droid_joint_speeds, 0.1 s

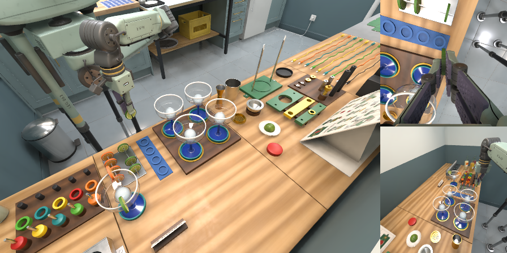R joints -68 108 57 132 54 99 16, 509 -32 192, 0 -1 -100, -100 -2 0, 6. Torso joints 605. Base. Camera 986 -236 605, -46 49 -74, 76 64 -5

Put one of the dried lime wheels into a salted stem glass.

[-0.54, -0.08, -0.21, -0.24, -0.05, 0.34, 0.03, 0.94, 0.000, 0.000, 0.000, 0.00]
